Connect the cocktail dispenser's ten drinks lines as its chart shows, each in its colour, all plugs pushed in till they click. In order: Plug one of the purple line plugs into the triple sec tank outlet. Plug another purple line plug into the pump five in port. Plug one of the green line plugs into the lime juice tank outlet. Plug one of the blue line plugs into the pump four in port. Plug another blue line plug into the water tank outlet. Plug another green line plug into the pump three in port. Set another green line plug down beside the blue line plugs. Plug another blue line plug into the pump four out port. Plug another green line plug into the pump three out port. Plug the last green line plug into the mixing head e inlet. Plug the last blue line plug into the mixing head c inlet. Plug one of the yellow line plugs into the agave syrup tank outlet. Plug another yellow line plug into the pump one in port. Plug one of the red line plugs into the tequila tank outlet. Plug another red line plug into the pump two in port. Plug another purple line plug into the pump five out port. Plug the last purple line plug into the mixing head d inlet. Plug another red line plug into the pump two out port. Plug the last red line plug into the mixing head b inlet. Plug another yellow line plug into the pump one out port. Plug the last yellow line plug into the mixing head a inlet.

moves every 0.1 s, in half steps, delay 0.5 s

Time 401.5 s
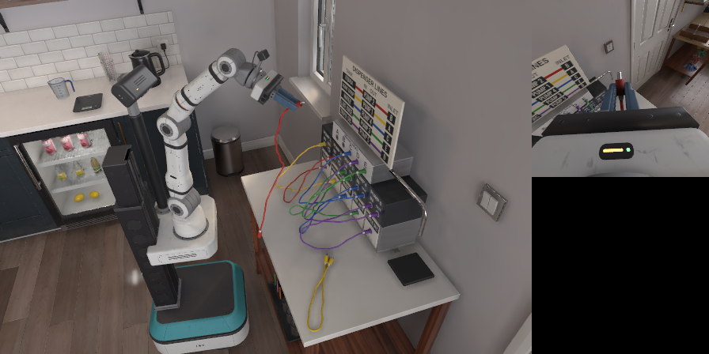C539 R520638494580547462457500410015e410674544

R513590537507480516500
R511586553506476513500
R507582568506472510500
R505580579504470509500
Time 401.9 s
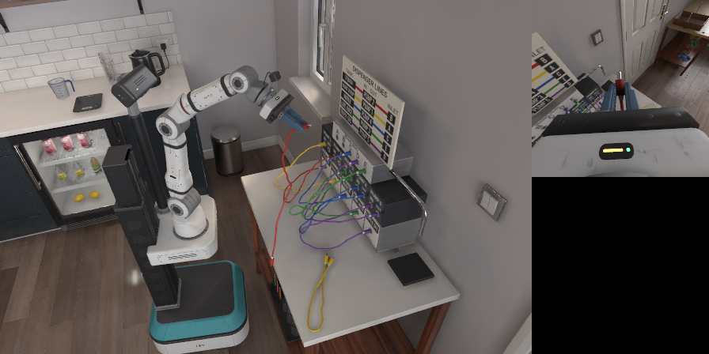C539 R524655489574553459452500412015e409674545

R504574590503470506500
R501572595501468505500
R498570600501466505500
R495570601501466505500
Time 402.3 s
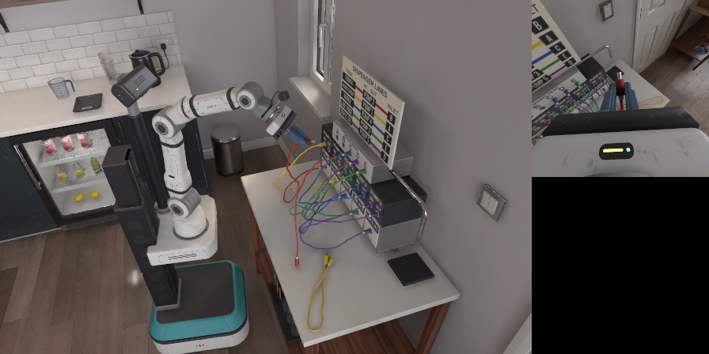C539 R527673497574561472464500407015e405673547

R495570601501466505500
R492570602501466505500
R493570600500468507500
R496572599499470506500
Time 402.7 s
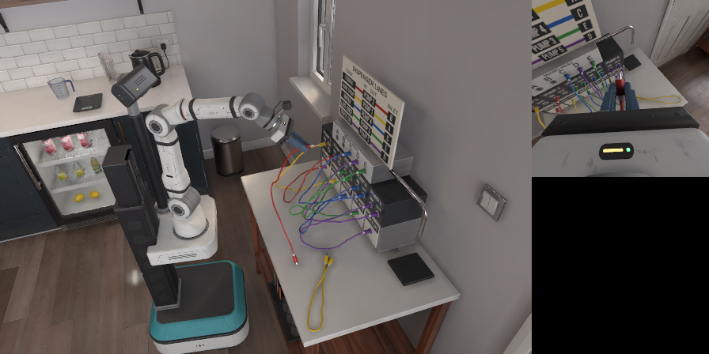C539 R527688515575565488485500401015e398673549

R502576596498472508500
R508578595499476509500
R516582588498482511500
R527584582497488512500
